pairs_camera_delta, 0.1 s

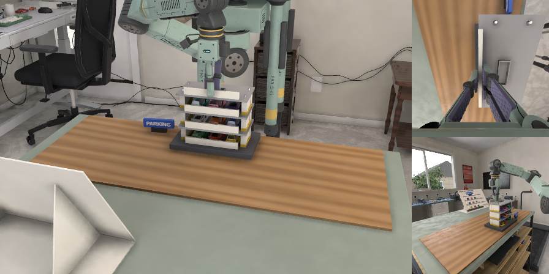R 16 -132 1255, 1 90 45, 28 -43 86, 6. Base. Camera 646, -1 -90 -45

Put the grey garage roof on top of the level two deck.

position x=+0 y=+1 z=+0 rotation rx=+0.1 ry=-0.1 rz=+0.0 grip=+10 | base forward=+0 left=+0 turn_left=+0.0
